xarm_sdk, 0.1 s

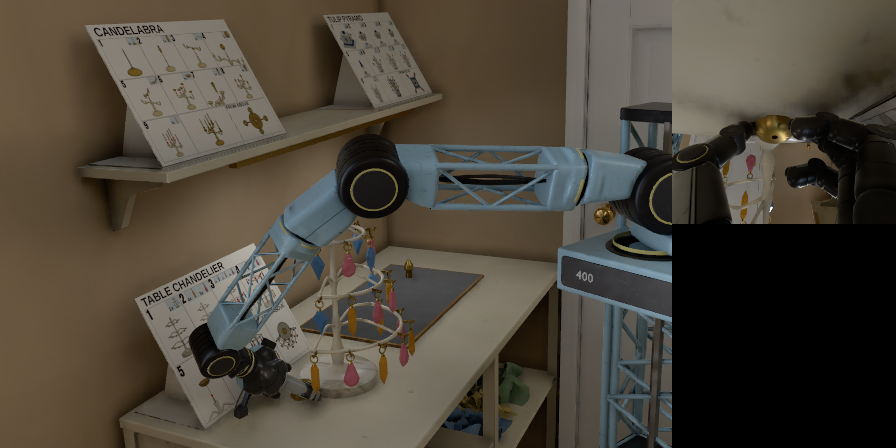R 483 -569 24, -75 -23 -62, 26 -96 5, 68, tips 0 -54 176, 30 14 132, 0 37 178, -30 14 132. Base. Camera 1264 747 788, -55 -79 -26, -81 58 -5
arm.set_servo_cartesian([483.3, -569.1, 24.1, 175.4, 51.5, 11.4])
arm.set_gripper_position(377)
arm.move_thumb(0.0, -54.2, 176.0)
arm.move_index(30.3, 14.2, 132.2)
arm.move_middle(0.0, 36.7, 178.0)
arm.move_ring(-30.3, 14.4, 132.1)
base.move(0.0, 0.0, 0.0)

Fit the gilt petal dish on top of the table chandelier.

arm.set_servo_cartesian([481.0, -570.7, 21.0, 175.3, 51.5, 11.4])
arm.move_thumb(0.0, -54.3, 176.0)
arm.move_index(30.3, 14.7, 132.4)
arm.move_middle(0.0, 36.5, 177.6)
arm.move_ring(-30.3, 14.3, 132.9)
